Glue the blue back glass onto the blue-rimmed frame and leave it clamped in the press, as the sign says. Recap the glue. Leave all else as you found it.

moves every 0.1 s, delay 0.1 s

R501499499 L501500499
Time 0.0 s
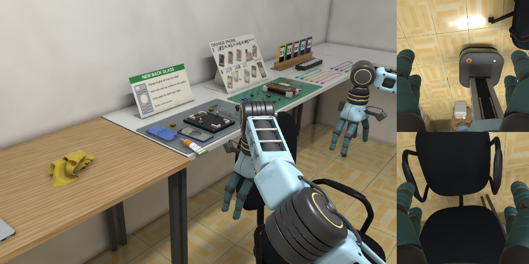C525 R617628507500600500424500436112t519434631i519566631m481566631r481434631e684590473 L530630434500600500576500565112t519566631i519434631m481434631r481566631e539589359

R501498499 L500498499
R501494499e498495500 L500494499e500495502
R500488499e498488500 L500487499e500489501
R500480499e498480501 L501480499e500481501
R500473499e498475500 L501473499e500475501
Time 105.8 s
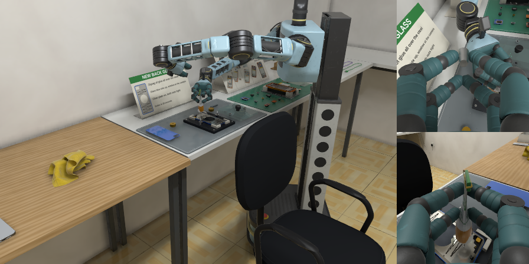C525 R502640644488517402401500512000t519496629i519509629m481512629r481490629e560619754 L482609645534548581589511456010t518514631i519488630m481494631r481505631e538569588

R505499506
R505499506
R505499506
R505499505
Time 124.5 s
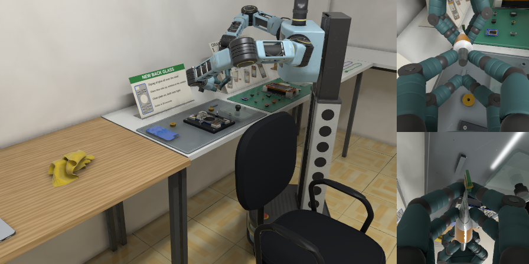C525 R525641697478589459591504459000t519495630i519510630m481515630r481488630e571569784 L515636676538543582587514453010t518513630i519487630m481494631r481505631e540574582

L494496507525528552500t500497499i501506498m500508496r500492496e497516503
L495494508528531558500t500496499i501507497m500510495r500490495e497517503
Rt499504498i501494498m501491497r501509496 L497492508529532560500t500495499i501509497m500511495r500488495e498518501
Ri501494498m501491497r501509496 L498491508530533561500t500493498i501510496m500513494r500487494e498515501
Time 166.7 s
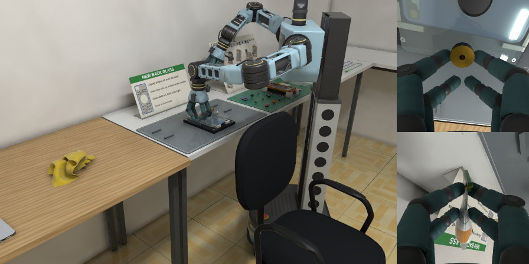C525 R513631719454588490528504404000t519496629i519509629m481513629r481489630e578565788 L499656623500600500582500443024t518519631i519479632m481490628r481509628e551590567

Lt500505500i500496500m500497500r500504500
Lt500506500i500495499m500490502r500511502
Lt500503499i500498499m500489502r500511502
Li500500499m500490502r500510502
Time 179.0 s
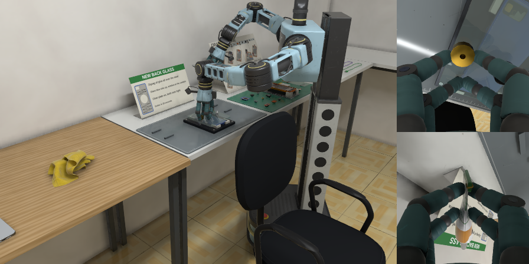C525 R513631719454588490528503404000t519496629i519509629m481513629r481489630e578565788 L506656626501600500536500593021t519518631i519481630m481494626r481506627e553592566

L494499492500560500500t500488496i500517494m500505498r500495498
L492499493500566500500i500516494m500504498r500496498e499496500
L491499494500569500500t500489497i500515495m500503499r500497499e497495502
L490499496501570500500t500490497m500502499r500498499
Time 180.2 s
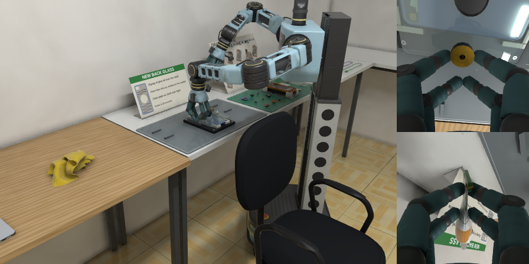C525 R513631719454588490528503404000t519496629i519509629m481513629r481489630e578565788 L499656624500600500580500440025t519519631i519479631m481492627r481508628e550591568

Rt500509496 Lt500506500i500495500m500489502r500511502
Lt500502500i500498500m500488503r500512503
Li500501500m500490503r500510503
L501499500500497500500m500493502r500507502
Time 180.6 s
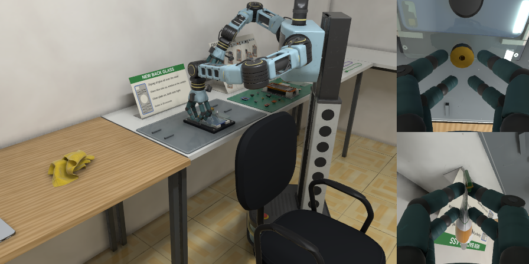C525 R513631719454588490528503404000t519496629i519509629m481513629r481489630e578565788 L499656624500600500577500436035t519525631i519474631m481484629r481517629e550591568

L504499498500479500500
L508499497500457500500
L511500496500440500500
L512500497500431500500m500499500r500501500e505500495
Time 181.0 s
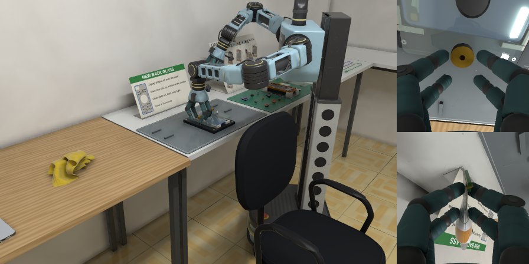C525 R513631719454588490528503404000t519496629i519509629m481513629r481489630e578565788 L500656623500600500590500457032t519524631i519476631m481477631r481523631e551591567

L513500499500428500500e505500495
L513499502500426500500e504500496
L512500504500426500500e502500498
L511500506500426500500
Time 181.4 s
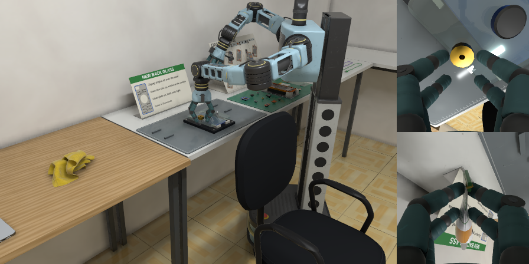C525 R513631719454588490528503404000t519496629i519509629m481513629r481489630e578565788 L503656623500600500598500520032t519524631i519476631m481476631r481524631e553591565

L510500508500426500500
L508499509500429500500
L506499507500447500500
hold
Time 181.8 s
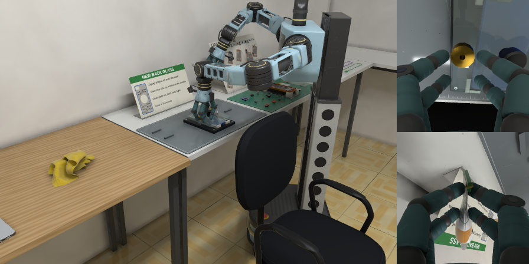C525 R513631719454588490528503404000t519496629i519509629m481513629r481489630e578565788 L506656625500600500556500583032t519524631i519476631m481476631r481524631e553591565

L502499502500486500500
hold
hold
hold
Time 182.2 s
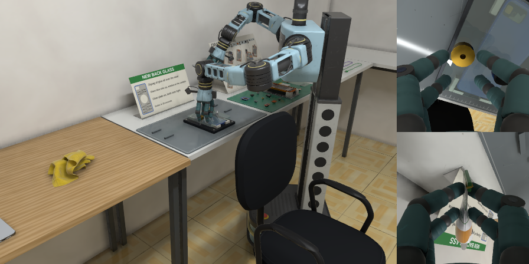C525 R513631719454588490528503404000t519496629i519509629m481513629r481489630e578565788 L506656626500600500532500595032t519524631i519476631m481476631r481524631e553592566

hold
Lt500495500i500505500m500505500r500495500
hold
Lt500495500i500505500m500505500r500495500
Lt500499500i500501500m500501500r500499500
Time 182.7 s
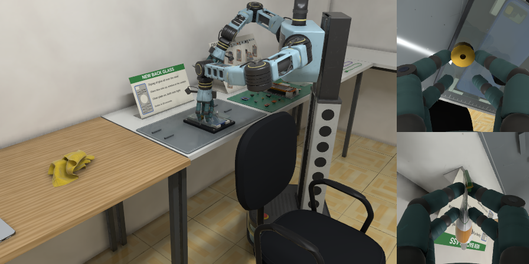C525 R513631719454588490528503404000t519496629i519509629m481513629r481489630e578565788 L506656626500600500531500595024t519520631i519480631m481481631r481519631e553592566

Lt500492497i500513496m500512496r500487496
Lt500484493i500525489m500523489r500476489
L501500500500501500500t500481492i500529486m500526487r500474487
L501499499500506500500t500484493i500525488m500515492r500485492
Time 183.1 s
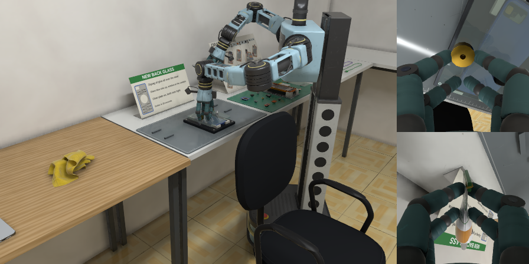C525 R513631719454588490528503404000t519496629i519509629m481513629r481489630e578565788 L506656626500600500531500595020t519518630i519482631m481494626r481505626e553592566

L500499498500514501500t500484494i500525489m500511495r500490495
L498499495500531501500t500485495i500523490m500509497r500491496
L497499493500547500500t500486495i500522491m500508497r500493497
L494499492500560500500i500521491m500507497r500493497
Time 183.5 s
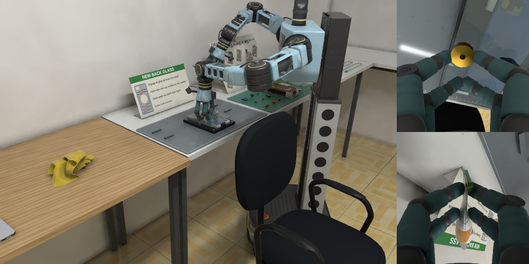C525 R513631719454588490528503404000t519496629i519509629m481513629r481489630e578565788 L506656625500600500554500584020t519518630i519482631m481494627r481506627e553592565

L493499493500566500500t500487496i500519493m500505498r500494498
L491499494500569500500t500488496i500518493m500504498r500495498
L490499496500570500500t500489496i500517493m500503498r500496498e496496503
L490499498500570500500t500490497i500516494m500502499r500497499e494496505
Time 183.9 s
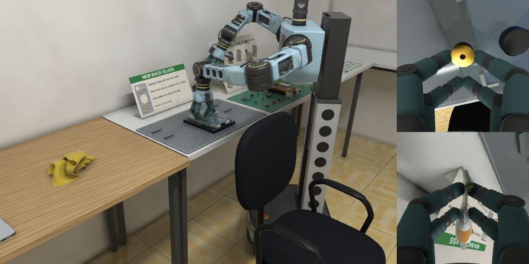C525 R513631719454588490528503404000t519496629i519509629m481513629r481489630e578565788 L503656623500600500592500538021t519518630i519481631m481494627r481506627e553591565

L490499501500570500500i500515494m500502499r500498499e493495506
L490499503500570500500t500491497
L491499504500567500500t500493498i500511496m500501499r500499499
L494499504500550500500t500498499i500504499m500501500r500499500
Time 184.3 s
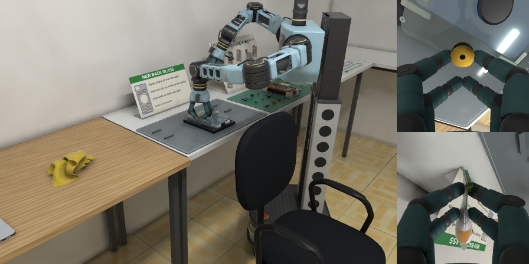C525 R513631719454588490528504404000t519496629i519509629m481513629r481489630e578565788 L499656623500600500591500459021t519518631i519481631m481493627r481507627e551590567

L498499503500530500500t500501500i500499500m500499500r500501500
L500499502t500503500i500497500m500497500r500503500
Lt500505500i500495500m500495500r500505500
Lt500506500i500495500m500489502r500512502
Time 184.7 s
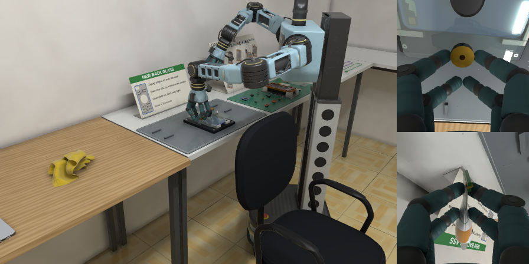C525 R513631719454588490528503404000t519496629i519509629m481513629r481489630e578565788 L499656624500600500577500437028t519522631i519478631m481490627r481509627e550590568

Lt500502500i500498500m500488503r500512503
Lm500490503r500511503
L501500500500497501500i500501500m500493502
L504500498500479501500r500504501
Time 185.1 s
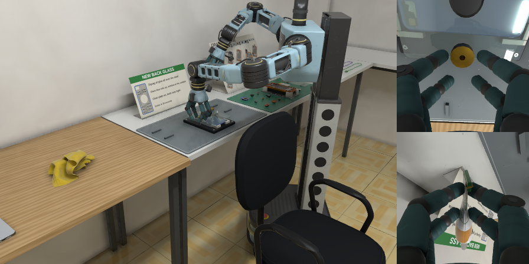C525 R513631719454588490528503404000t519496629i519509629m481513629r481489630e578565788 L499656624500600500577500437033t519524631i519475631m481480630r481521630e550590568

L507499497500458500500m500497501
L511499496500440500500
L512499497500431500500r500501500
L513500499500427500500
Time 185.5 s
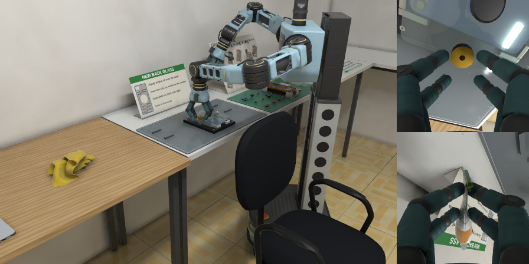C525 R513631719454588490528503404000t519496629i519509629m481513629r481489630e578565788 L500656623500600500596500473032t519524631i519476631m481476631r481523631e551590567

L512499501500426500500
L512500504500426500500
L511499506500426500500e501500499
L510499508500426500500
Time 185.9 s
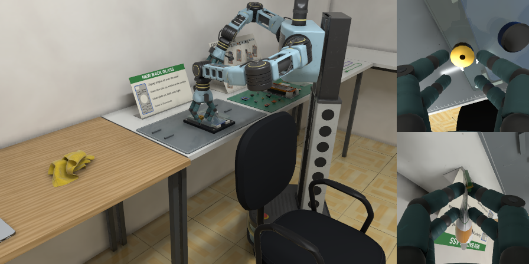C525 R513631719454588490528503404000t519496629i519509629m481513629r481489630e578565788 L504656624500600500583500556032t519524631i519476631m481476631r481524631e553592565

Rt499510495i501484492m501482491r501518491 L508499509500430500500
L506499507500447500500
hold
hold
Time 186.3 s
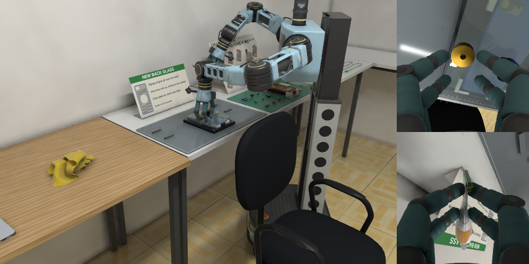C525 R513631719454588490528503404000t518496629i519509629m481513629r481489630e578565788 L506656626500600500538500592032t519524631i519476631m481476631r481524631e553592566

hold
hold
L501500500
Lt500496500i500505500m500505500r500496500
hold
